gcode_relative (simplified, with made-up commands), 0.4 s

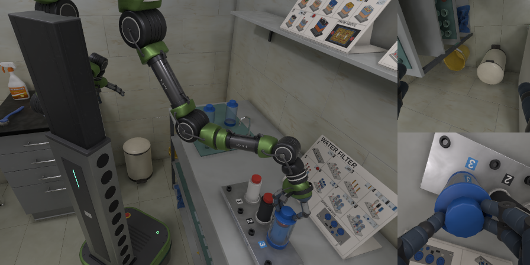R 30 -833 204, 0 3 -100, 30 95 3, 40, tips 0 -29 145, 12 28 146, -12 28 146. L 300 254 237, 41 -17 -90, -51 78 -37, 126, tips 0 75 145, 12 -74 147, -12 -74 147. Base. Camera -601 -806 883, 74 38 -56, 48 -88 4

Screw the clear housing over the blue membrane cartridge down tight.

T1 G91 G1 X-0.5 Y-0.2 Z0.1 A0.0 B0.0 C-15.6 S21.7
T1 M100 (thumb) 0.0 12.3 -4.2
T1 M100 (index) 0.0 -8.5 -2.3
T1 M100 (middle) 0.0 -9.0 -2.7
